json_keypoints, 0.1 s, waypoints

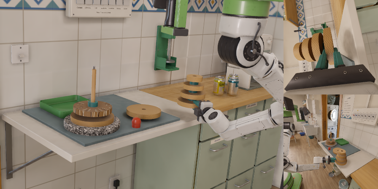R 835 -160 81, 100 -9 0, 0 1 -100, 21. Base. Camera -682 730 586, 90 -36 -26, -35 -93 7
{"arm": {"points": [715.3, -148.9, 81.5, 834.8, -160.4, 101.8, 834.7, -160.1, 60.5]}, "base": [0.0, 0.0, 0.000]}

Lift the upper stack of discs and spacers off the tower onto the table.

{"arm": {"points": [716.3, -160.3, 55.0, 835.7, -172.4, 64.8, 835.7, -172.3, 44.8]}, "base": [-0.1, 0.4, 0.000]}
